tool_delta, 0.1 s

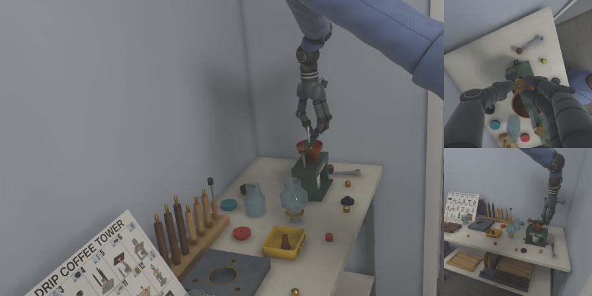R 241 633 1647, 1 100 0, 62 -1 -78, 16, tips 0 -20 177, 15 19 178, -15 19 178. Base. Camera 1620, -5 37 93, 99 13 0

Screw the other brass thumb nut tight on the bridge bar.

R500501501500500553485t500509497i500494498m500492497 B500500500
